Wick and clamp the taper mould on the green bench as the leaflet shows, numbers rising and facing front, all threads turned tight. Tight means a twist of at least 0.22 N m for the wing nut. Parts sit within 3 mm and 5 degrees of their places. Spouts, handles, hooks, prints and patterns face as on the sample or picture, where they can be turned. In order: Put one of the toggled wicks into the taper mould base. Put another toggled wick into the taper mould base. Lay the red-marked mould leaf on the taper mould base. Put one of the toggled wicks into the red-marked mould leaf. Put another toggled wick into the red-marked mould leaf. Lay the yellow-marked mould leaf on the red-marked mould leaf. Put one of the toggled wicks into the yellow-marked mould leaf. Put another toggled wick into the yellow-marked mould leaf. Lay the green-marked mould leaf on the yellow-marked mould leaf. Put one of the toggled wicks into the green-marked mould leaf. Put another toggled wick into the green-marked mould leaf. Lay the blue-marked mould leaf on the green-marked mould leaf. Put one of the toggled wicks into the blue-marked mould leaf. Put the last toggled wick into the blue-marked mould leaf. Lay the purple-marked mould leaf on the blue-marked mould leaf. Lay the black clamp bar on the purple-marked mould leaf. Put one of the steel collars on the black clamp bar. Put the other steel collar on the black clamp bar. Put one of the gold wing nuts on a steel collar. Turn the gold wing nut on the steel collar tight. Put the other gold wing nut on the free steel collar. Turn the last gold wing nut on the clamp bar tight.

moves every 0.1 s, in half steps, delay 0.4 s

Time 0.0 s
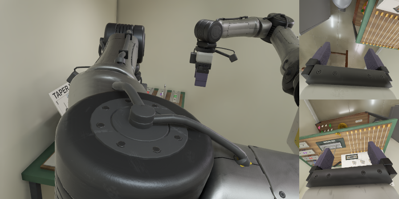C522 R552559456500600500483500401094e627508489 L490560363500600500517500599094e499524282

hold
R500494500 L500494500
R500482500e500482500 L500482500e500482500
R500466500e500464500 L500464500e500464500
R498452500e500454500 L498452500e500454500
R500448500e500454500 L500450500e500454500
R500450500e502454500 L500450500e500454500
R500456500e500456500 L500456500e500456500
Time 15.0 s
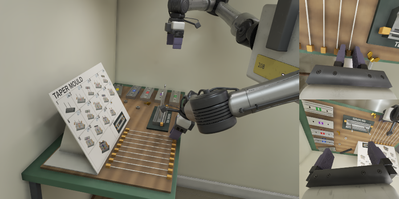C522 R532540527500600500520500402094e589490585 L536626465466594506518500598020e546556385

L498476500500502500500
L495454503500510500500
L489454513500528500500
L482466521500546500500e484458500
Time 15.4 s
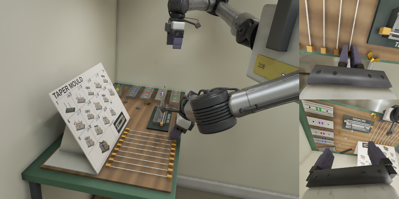C522 R532540527500600500520500402094e589490585 L536626465466594506518500598011e546556385

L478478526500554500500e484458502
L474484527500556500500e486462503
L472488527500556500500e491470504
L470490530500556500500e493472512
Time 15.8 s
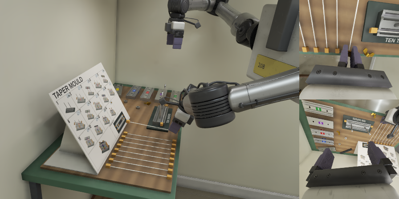C522 R532540527500600500520500402094e589490585 L535618467467594510531500595011e544552384

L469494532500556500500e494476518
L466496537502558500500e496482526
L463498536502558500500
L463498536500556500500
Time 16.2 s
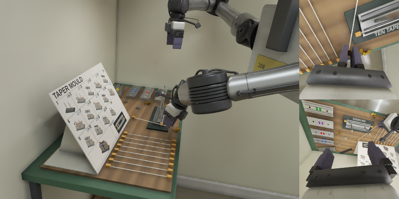C522 R532540527500600500520500402094e589490585 L529615473474594523567500574011e541544385

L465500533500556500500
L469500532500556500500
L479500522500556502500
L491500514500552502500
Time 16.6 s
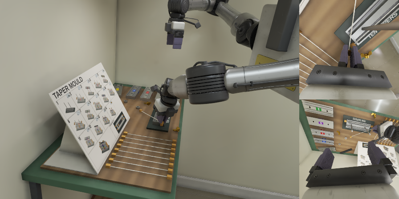C522 R532540527500600500520500402094e589490585 L521614480486594531591500541011e541540390

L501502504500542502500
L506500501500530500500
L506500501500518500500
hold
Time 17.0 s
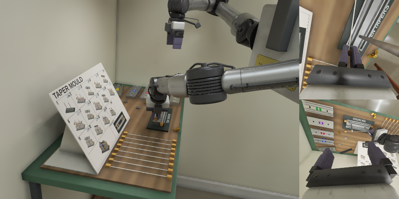C522 R532540528500600500520500402094e589490585 L516614486500594534600500501011e542542397

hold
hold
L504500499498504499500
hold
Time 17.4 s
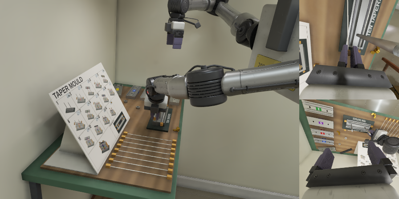C522 R532540527500600500520500402094e589490585 L516614486505594534599501484012e543544399

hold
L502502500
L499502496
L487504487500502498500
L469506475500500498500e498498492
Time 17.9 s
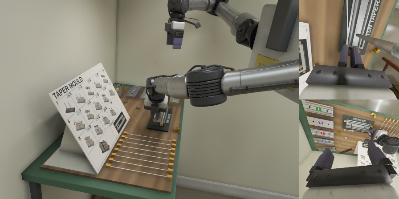C522 R532540527500600500520500402094e589490585 L516614486505594534599501484012e543544399

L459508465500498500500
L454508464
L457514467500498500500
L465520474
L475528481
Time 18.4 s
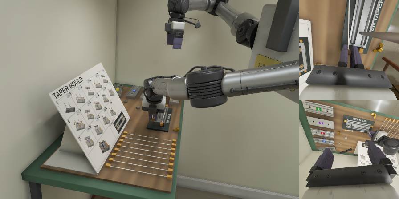C522 R532540528500600500520500402094e589490585 L513615484506594534599500484011e543545398

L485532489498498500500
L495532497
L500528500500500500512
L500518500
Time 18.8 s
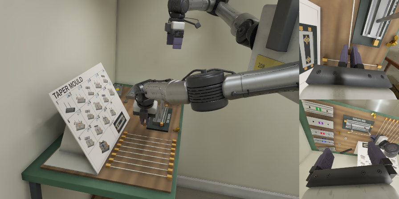C522 R532540527500600500520500402094e589490585 L504618477505594534599500485011e544547396

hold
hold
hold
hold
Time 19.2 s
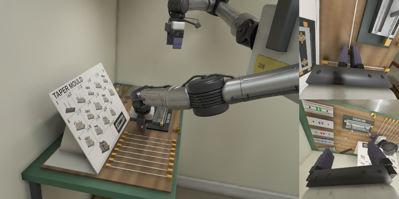C522 R532540527500600500520500402094e589490585 L502624476505594534599500486011e546551399

hold
hold
L501504504500498502500
L501508506500496502484
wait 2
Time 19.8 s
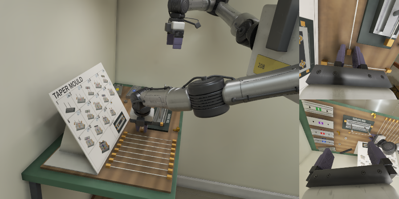C522 R532540527500600500520500402094e589490585 L502625476505594534599500486023e546552399

hold
hold
hold
L500496500
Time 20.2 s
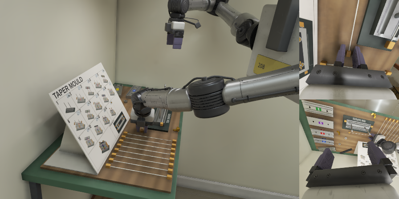C522 R532540527500600500520500402094e589490585 L502626476504594534599501488023e546552400

L500480502
L505462505
L525452517500502500500e483464488
L544452530500504500500e483460496
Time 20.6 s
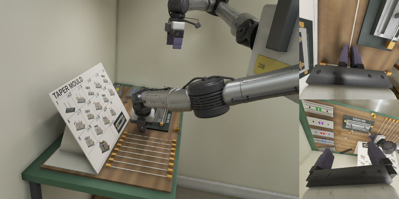C522 R532540527500600500520500402094e589490585 L502626476504594534599501488011e546552400

L551464539500506498500
L549480540500506498500
L540492529
L529498516500504500500
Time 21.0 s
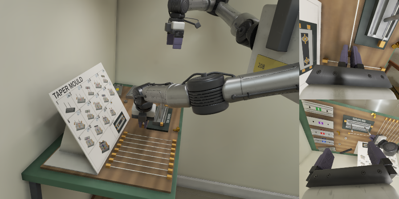C522 R532540527500600500520500402094e589490585 L504619478504594534599501487011e544548397

L514500505
hold
hold
hold
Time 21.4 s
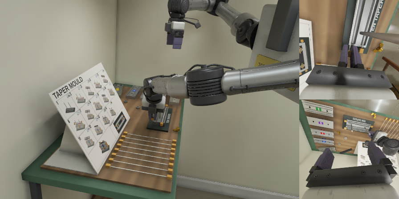C522 R532540528500600500520500402094e589490585 L514614486505594534599500484011e543544399

L500500500
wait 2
L500514502
L502528501500498500500
L502532501
L500526500500500500512
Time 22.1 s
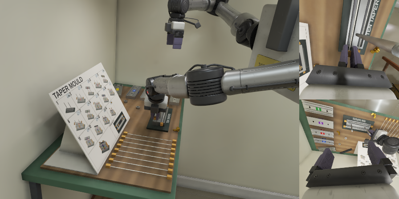C522 R532540527500600500520500402094e589490585 L516614486506594534598500483011e543544399

L500514500
hold
hold
L500496498
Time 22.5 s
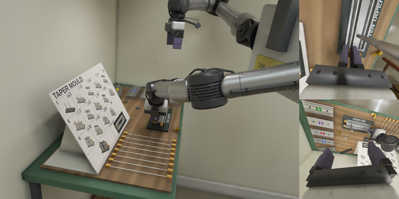C522 R532540527500600500520500402094e589490585 L516619486506594534599500483011e544547400

L501476494500496500500
L500456482500490500500e482462467
L504462448500472500500
L508484414500454500500
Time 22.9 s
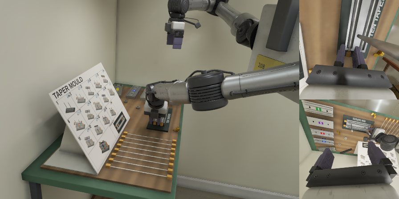C522 R532540527500600500520500402094e589490585 L517620486506594534599500483023e545548401

L511498394500444500500
L511504392500442500500
L509504395500442500500e503482403
L509504393500442498500e510490405
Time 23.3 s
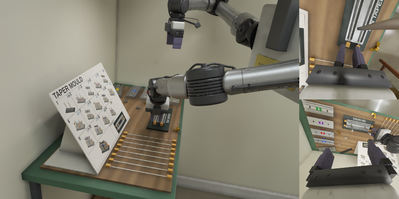C522 R532540528500600500520500402094e589490585 L517613479500594534600500498023e542542393

L510504390500440498500e517498407
L511506392500440498500
L511506394500442500500
L511506392500442500500
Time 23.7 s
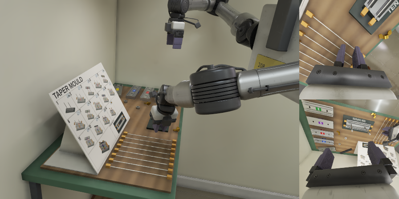C522 R532540527500600500520500402094e589490585 L519614456486594531592501539023e540537371

L510504390500442500500e541512414
L511504392500444500500e544510419
L510504399500446500500e544508428
L511504411500452500500
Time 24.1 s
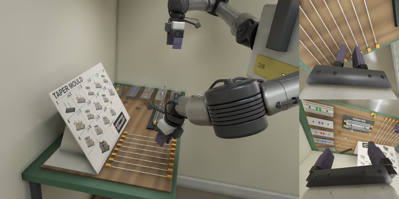C522 R532540527500600500520500402094e589490585 L522615433474594523567500574023e545538351

L508504432500464500500
L503502454500476500500
L503502477500488498500
hold
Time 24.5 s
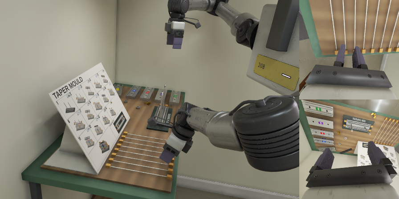C522 R532540527500600500520500402094e589490585 L524615410467594511532500595023e555541333

hold
L499500502500500500500
hold
L500500500
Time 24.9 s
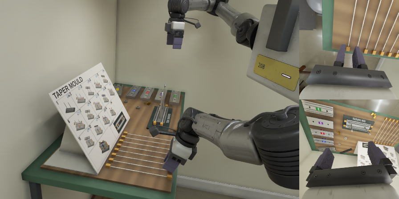C522 R532540527500600500520500402094e589490585 L525616402466594506517500598023e561542326

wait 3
R497504505500498500500
R491510514502496500500
R485516524502494501500e501518506
R481522531502492501500e502526508
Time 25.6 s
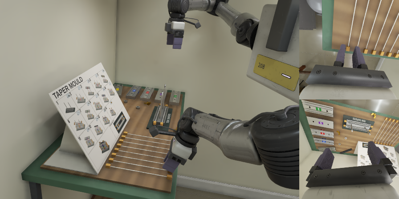C522 R532540527500600500520500402094e589490585 L525616402466594506517500598023e560542326

R476532539504490501500e500532508
R474542547508486500500e498538509
R472550554510482498500e494546508
R471558558512480497500e494550508
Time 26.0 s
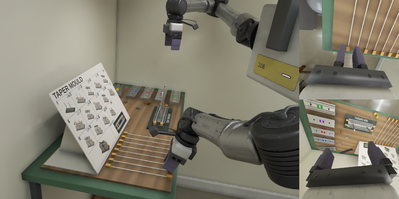C522 R529543531499600501523501403094e590491586 L525616402466594506517500598023e561542326

R471566560513476495500e491552506
R473572560515472492500e486550503
R475578559518470489500e480554501
R477582557519466487500e473552498
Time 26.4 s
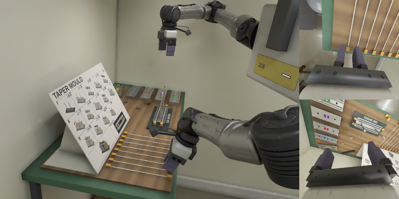C522 R524552542500600506534506406094e589499588 L525616402466594506517500598023e561542326

R478584553520464483500
R479580550524462480500
R480576546526460479500e465550490
R481570542525460477500e464538488
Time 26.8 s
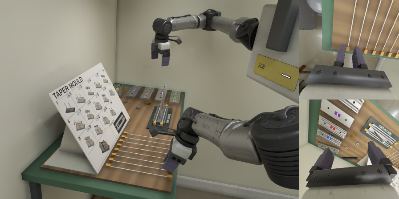C522 R518568554504598518553513416094e586511588 L525616402466594506517500598023e560542326

R480558538525460477500e461528485
R480550536525460475500e461526483
R481540531525464475500e465522484
R482532527523468478500e470518485
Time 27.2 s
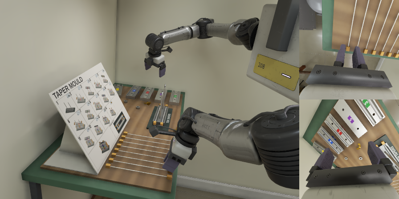C522 R514585565511593536576515437094e579522586 L525616402466594506517500598023e560542326

R483522523522472480500e474516486
R484516520519476483500e476510487
R485510514516480488500e479504489
R490506511512486491500
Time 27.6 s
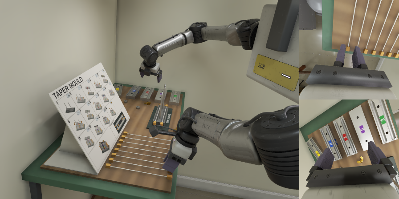C522 R510595572514582556593509463094e571527583 L525616402466594506517500598023e560542326

R494504508507492494500
hold
hold
R500520498500500500478
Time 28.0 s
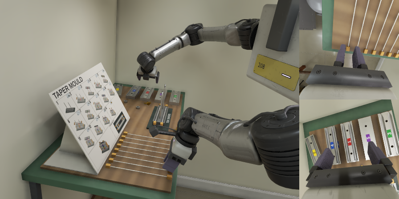C522 R506598576512572568598502480094e566530580 L525616402466594506517500598023e560542326

R497542497
R497556495500498500500
R499560496
R500550498
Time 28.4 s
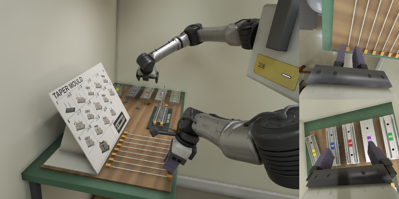C522 R506599577512571570598500482094e565530579 L525616402466594506517500598023e561542326

R500534498
R498516499500500500500
hold
hold
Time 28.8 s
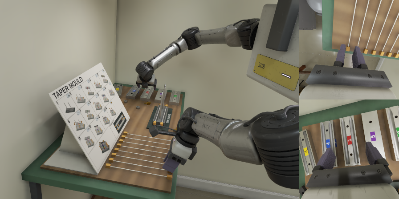C522 R506611576512571570599500483080e562535577 L525616402466594506517500598023e560542326

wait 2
R500522500
R500544502
R500550500
R500540500498500500474
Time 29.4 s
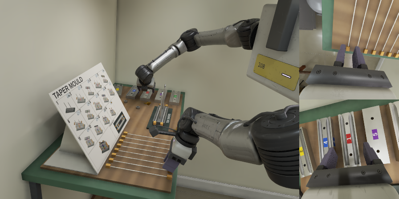C522 R505614576512571570599500483072e561537575 L525616402466594506517500598023e560542326

R499522502
R500506502500500500500
R500500500
hold
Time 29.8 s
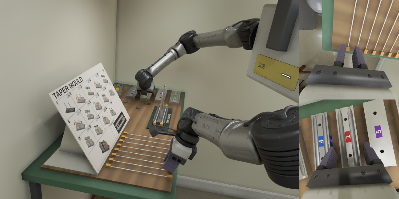C522 R505621576512571570599500483072e559541573 L525616402466594506517500598023e560542326

hold
hold
hold
R500496498
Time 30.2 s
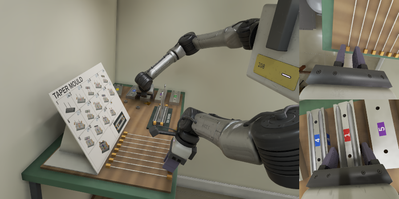C522 R505624576512571569599500483061e559542572 L525616402466594506517500598023e560542326

R501474496
R501448487e505470513
R502434458
R506430422
R510432397
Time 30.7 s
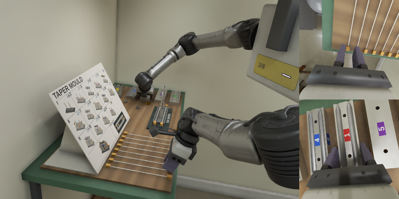C522 R505623576512571569599500483056e559542572 L525616402467594506517500598023e560542326

R511436392
R511438392
R511438394
R510442397e451486467
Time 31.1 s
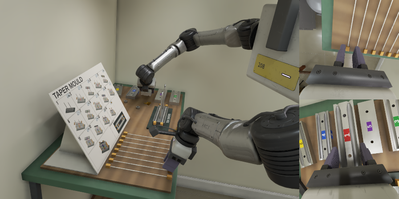C522 R507610564512571569599500483056e559537574 L525616402466594506517500598023e561542326

R509446401e437458460
R509442401e426434448
R510440399e426430440
R510442405e433436436
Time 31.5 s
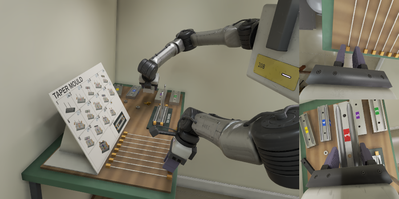C522 R509597542512571569599500483056e554537570 L525616402467594506517500598023e561542326

R510450415e443450436
R507462435e456456445
R504474456e470462460
R503484477e481470472 Le499498502
